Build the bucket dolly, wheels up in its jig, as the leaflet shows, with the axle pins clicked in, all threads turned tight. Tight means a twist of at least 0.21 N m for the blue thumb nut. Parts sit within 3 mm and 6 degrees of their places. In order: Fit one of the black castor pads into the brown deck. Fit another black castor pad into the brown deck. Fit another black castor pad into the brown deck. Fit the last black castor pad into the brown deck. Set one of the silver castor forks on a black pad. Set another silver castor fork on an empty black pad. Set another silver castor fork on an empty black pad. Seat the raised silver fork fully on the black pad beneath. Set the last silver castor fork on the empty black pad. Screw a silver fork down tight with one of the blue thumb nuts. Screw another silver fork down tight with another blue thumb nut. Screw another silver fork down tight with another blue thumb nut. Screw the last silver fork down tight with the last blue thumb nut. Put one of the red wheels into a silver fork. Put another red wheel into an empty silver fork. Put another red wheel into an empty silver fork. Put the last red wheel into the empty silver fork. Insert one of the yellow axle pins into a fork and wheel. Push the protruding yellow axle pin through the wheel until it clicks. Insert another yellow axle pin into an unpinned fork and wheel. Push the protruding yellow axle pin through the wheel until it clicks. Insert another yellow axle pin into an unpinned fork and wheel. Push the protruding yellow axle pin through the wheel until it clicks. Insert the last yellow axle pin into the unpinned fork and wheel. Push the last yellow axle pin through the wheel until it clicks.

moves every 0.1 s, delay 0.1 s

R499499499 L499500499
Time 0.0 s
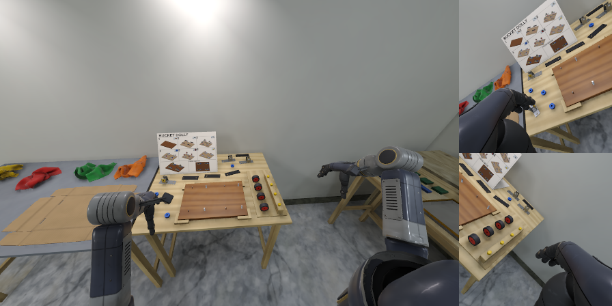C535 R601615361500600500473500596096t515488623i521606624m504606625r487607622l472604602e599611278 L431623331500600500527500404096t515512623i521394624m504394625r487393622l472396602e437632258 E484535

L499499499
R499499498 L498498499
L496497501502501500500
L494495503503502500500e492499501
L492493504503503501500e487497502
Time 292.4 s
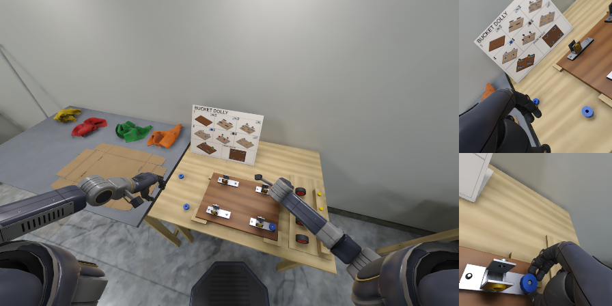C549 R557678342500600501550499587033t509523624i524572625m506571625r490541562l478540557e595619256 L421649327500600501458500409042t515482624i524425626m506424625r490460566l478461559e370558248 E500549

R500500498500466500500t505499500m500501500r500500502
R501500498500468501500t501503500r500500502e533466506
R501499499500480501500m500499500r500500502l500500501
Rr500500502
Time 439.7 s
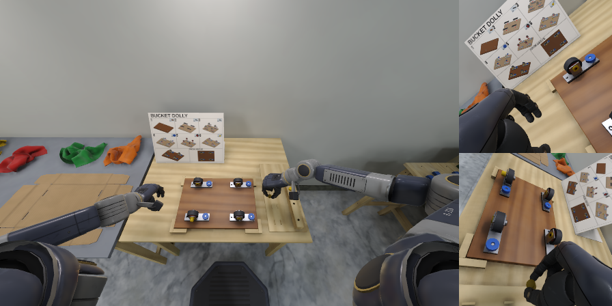C549 R542664331512599492409514539003t515533625i516559626m507544566r490542558l479541553e612570285 L423655319500600500500500400042t515482624i524425625m506424625r490460566l479460559e371568244 E500549

R480503499513489493500
R480503498513489493500
R480503498514490493500
R480504498514490494500
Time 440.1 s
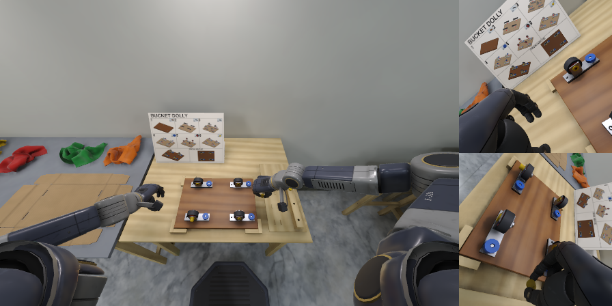C549 R533666331522596515405518527003t515533625i516559626m507544566r490542558l479541553e607568293 L423655319500600500500500400042t515482624i524425625m506424625r490460566l479460559e371568244 E500549

R480504499514490494500t501507498i501494498l500500501
R480504499515490494500
R481505500515490495500
R480505500515489496500
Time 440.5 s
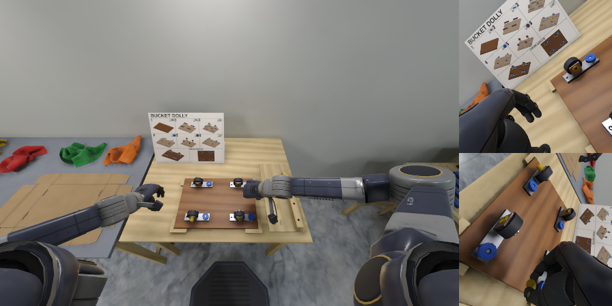C549 R524667332526589538404521516003t516533625i516560626m507544566r490542559l478541554e604581292 L423655319500600500500500400042t515482624i524425625m506424625r490460566l479460559e371568244 E500549

R479505500515489496500
R479506501515490496500
R479508502515490497500
R480509502514490498500t501507498i501493498
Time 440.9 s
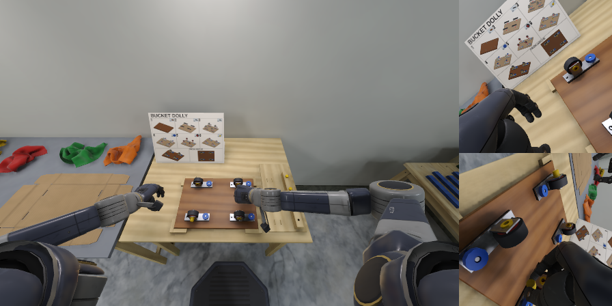C549 R515670334523576560403524506003t516534625i516560626m507544566r490542559l478541554e599594290 L423655319500600500500500400042t515482624i524425625m506424625r490460566l479460559e371568244 E500549

R483509502513491498500e489521494
R489508504510494499500
R495507504507496500500
R499504502
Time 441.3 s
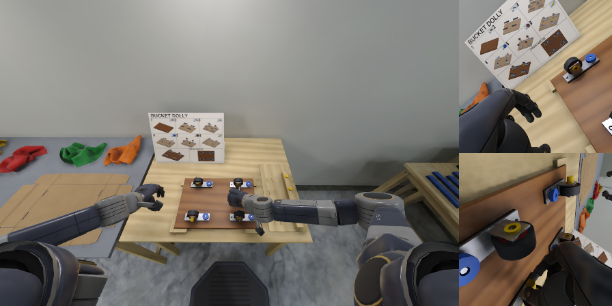C549 R509673336518566573403526500003t516534625i516560626m507544566r490542559l478541554e596602287 L423655319500600500500500400042t515482624i524425625m506424625r490460566l479460559e371568244 E500549

R501502500501499500500
hold
hold
R500499499
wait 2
R500499501500502500500
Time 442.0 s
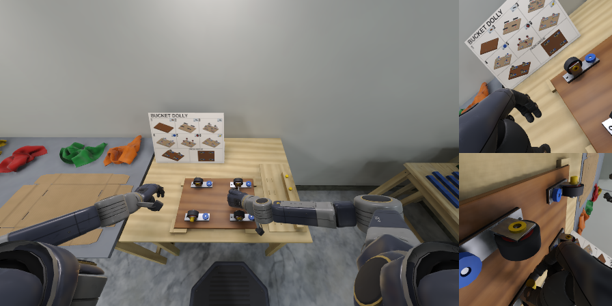C549 R509674337517565574403526500003t516534625i516560626m507544566r490542559l478541554e595602287 L423655319500600500500500400042t515482624i524425625m506424625r490460566l479460559e371568244 E500549

R499499503499503500500
R500499503
R500499504
R501499504
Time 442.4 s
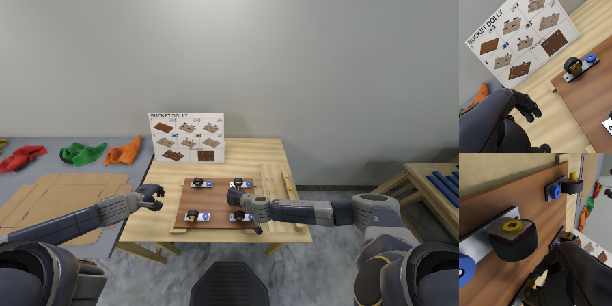C549 R509674338519566573403526502003t516534625i516560626m507544566r490542559l478541554e594602288 L423655319500600500500500400042t515482624i524425625m506424625r490460566l479460559e371568244 E500549

R501500504
R501500503
R500499503
hold
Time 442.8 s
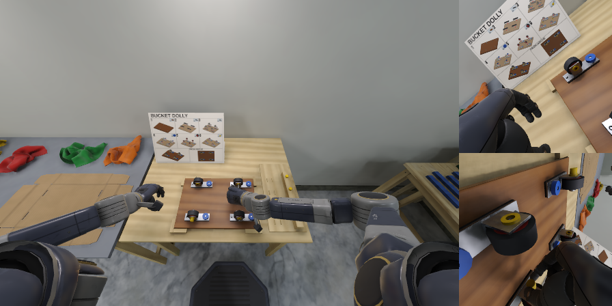C549 R509674340519566573403526502003t516534625i516560626m507544566r490542559l478541554e594601289 L423655319500600500500500400042t515482624i524425625m506424625r490460566l479460559e371568244 E500549

hold
R501500499
hold
hold
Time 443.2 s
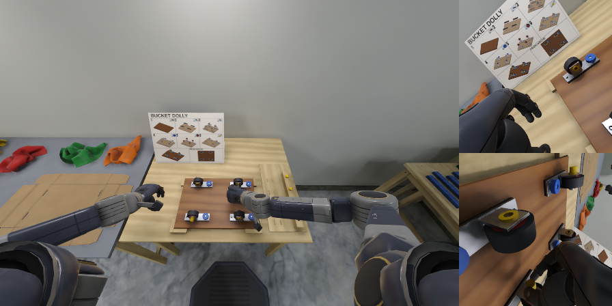C549 R509674341519566573403526502003t516534625i516560626m507544566r490542559l478541554e594601289 L423655319500600500500500400042t515482624i524425625m506424625r490460566l479460559e371568244 E500549

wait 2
R500499501t501509497i502491497m500500499l501500499
R500499504i502490497m500501498r500501498
R501499506l500501498
R501500506i501490497m500501498
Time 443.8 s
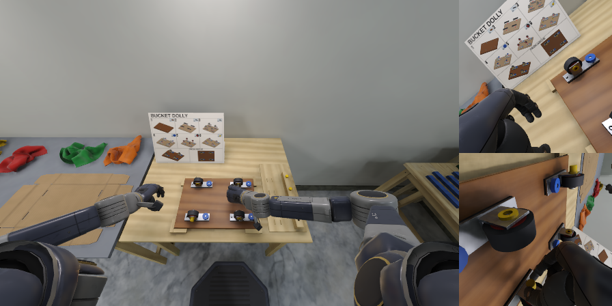C549 R509674342519566573403526502003t516534624i516559626m507545565r490543558l479541553e593601290 L423655319500600500500500400042t515482624i524425625m506424625r490460566l479460559e371568244 E500549

R501499506
R502499507t500512497i501488496r500500499
Rt500514496i502486495
R502500504t499516495i502484494
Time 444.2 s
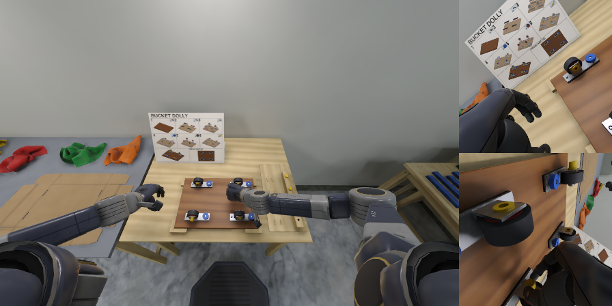C549 R508674344519566573403526502003t517534624i516559625m507545563r490543556l478542551e593600292 L423655320500600500500500400042t515482624i524425625m506424625r490460566l479460559e371568245 E500549

Rt500517494i503482493m500500499
Rt500519493i503481492
Rt500515495i503485495
Rt500505499i501495499m500500501
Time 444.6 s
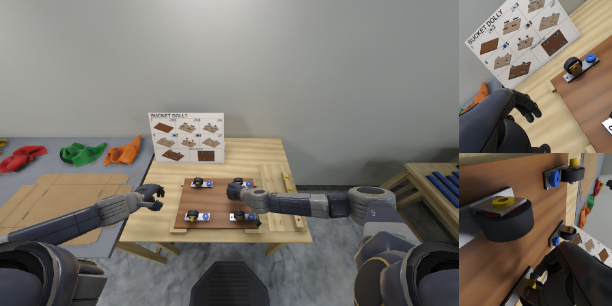C549 R508674344519566573403526502003t517534624i516559625m507545563r490543556l478542551e592600292 L423655319500600500500500400042t515482624i524425625m506424625r490460566l479460559e371568244 E500549

Rt500499500i500501500
Rt500498500i499502500
Rt500497500i499503500
Rt500496500i500504500
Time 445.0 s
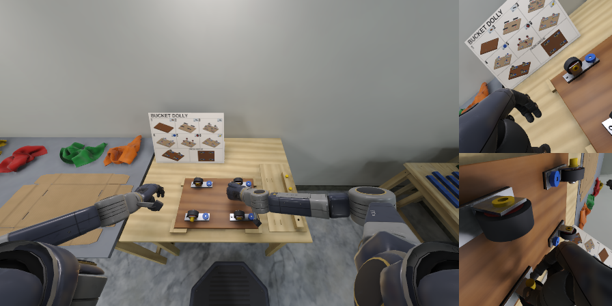C549 R509674345519566573403526502006t517532625i515561626m507545564r490543556l478542551e593600292 L423655319500600500500500400042t515482624i524425625m506424625r490460566l479460559e371568244 E500549

Rt499493500i500507500m500500502r500499502l501498502
Rt498495500m500497505r500498506l500499503
Rm499499504r500500505l500498506
Rm500498505r500499503
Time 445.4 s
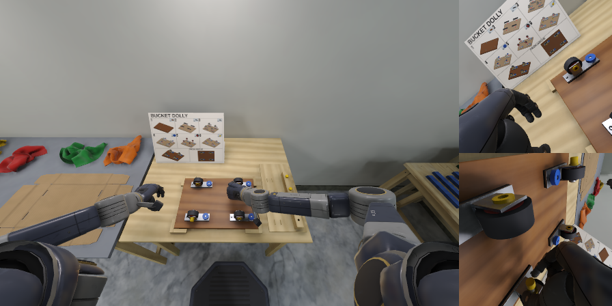C549 R509674345519566573403526502015t516526625i515568626m507544567r490541560l478540554e593600292 L423655319500600500500500400042t515482624i524425625m506424625r490460566l479460559e371568244 E500549

Rm500498504r500500502l500500503
Rm500499504r500500502l501500502
Rr500500502
Rr500500502
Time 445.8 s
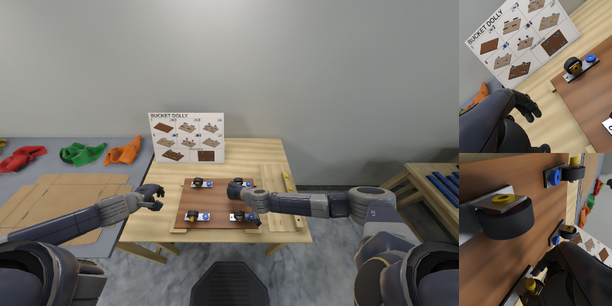C549 R509674345519566573403526502015t516525625i515569626m507542572r490541564l479539559e593600292 L423655319500600500500500400042t515482624i524425625m506424625r490460566l479460559e371568244 E500549

R501500497m500501501r500500502l500500501
R501500496m500501501r500500502
R501499494m500501501r500499501
R501499490m500501501r500499501
R501499488
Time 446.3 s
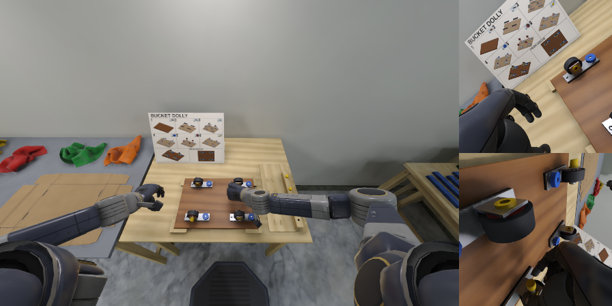C549 R509674343519566573403526502015t516525625i515569626m507543573r490540566l478539560e593601290 L423655319500600500500500400042t515482624i524425625m506424625r490460566l479460559e371568244 E500549

R505498490
R510498494
R513497497
R513496499
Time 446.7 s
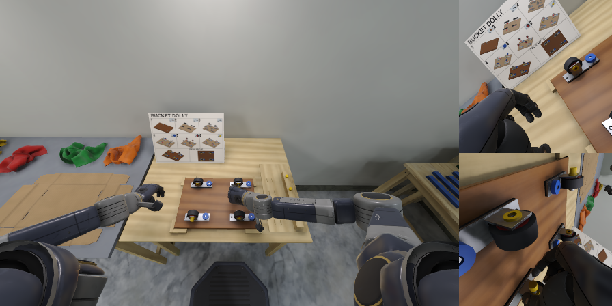C549 R511673340519566573403526502016t516525625i515569626m507544574r490540566l478539560e597600287 L423655319500600500500500400042t515482624i524425625m506424625r490460566l479460559e371568244 E500549

R509497502
R503499504
R501500506
R501499506
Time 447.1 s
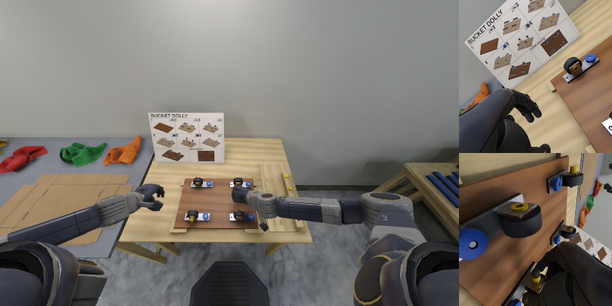C549 R514672341519566573403526502016t516525625i515569626m507544574r490540566l478539560e598598288 L423655319500600500500500400042t515482624i524425625m506424625r490460566l479460559e371568244 E500549

R502499507
R502499509i499501500
R503499510i498502500
R503500511
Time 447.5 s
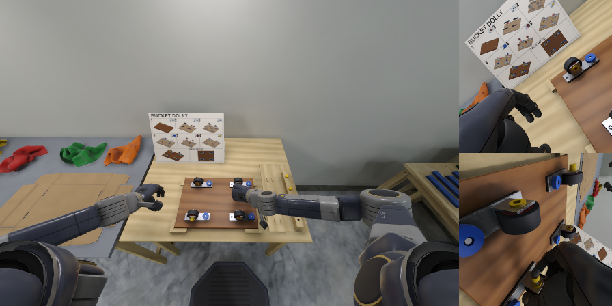C549 R514672343518567572403525501014t516525625i516566625m507544574r490540566l478539560e597597290 L423655320500600500500500400042t515482624i524425625m506424625r490460566l479460559e371568245 E500549

R503500513
R504499514i497505501
R504499512i497505501
R504499510i497505501
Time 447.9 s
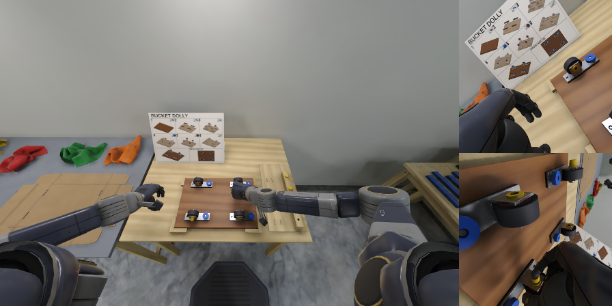C549 R514672345518567572403525501014t516525625i516566625m507544574r490540566l478539560e597596291 L423655320500600500500500400042t515482624i524425625m506424625r490460566l479460559e371568245 E500549

R503499504i497506501
R503499499
R502499493
R500499489501501500500
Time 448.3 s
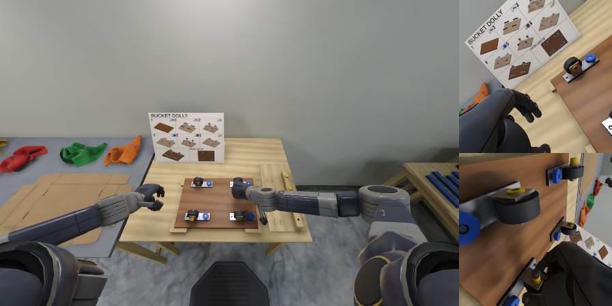C549 R514672345519566573403526501016t516525625i514569626m507544574r490540566l478539560e597597290 L423655320500600500500500400042t515482624i524425625m506424625r490460566l479460559e371568245 E500549

R499500490i500499500
Ri501497500
R501499498
hold
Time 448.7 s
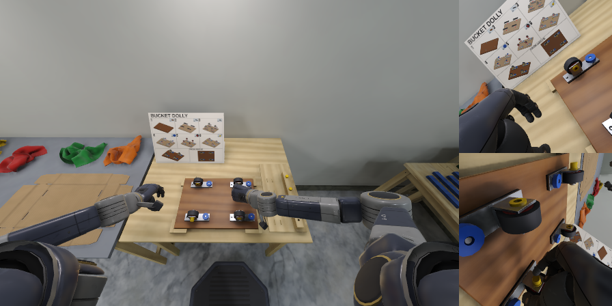C549 R514672342519566573403526502016t516525625i515570626m507544574r490540566l478539560e598599288 L423655319500600500500500400042t515482624i524425625m506424625r490460566l479460559e371568244 E500549

hold
hold
hold
hold
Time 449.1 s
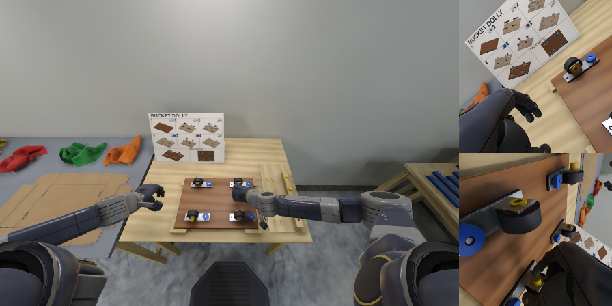C549 R514672342519566573403526502016t516525625i515569626m507544574r490540566l478539560e598599287 L423655319500600500500500400042t515482624i524425625m506424625r490460566l479460559e371568244 E500549

hold
R502493498
R504487498500501500500
R509487501497504501500
R514491504493508501500
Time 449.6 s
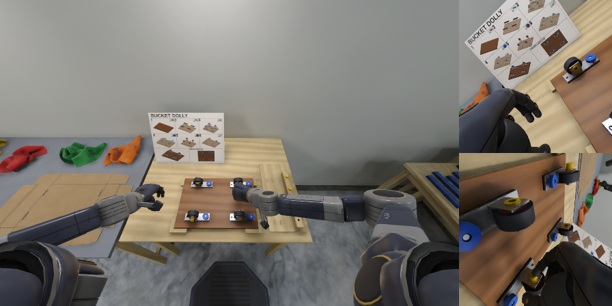C549 R516668342521567571403525504016t516525625i515569626m507544574r490540566l478539560e600595288 L423655319500600500500500400042t515482624i524425625m506424625r490460566l479460559e371568244 E500549

R517493507490511502500e503477514
R518495508488513503500e502476514
R518495509488514503500
R518496508488514504500
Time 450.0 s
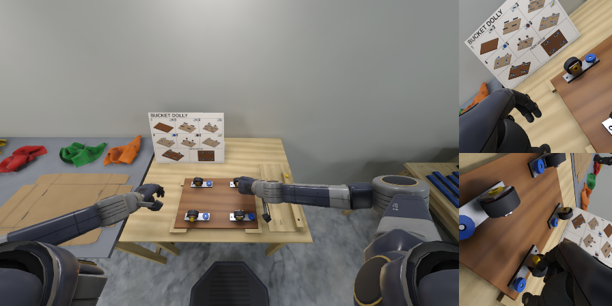C549 R524666345530579554405524518016t516525625i515569626m507544574r490540566l478539560e601586293 L423655319500600500500500400042t515482624i524425625m506424625r490460566l479460559e371568244 E500549

R518497508488513505500
R517497508489513505500
R517497508489514505500
R517497508489514506500
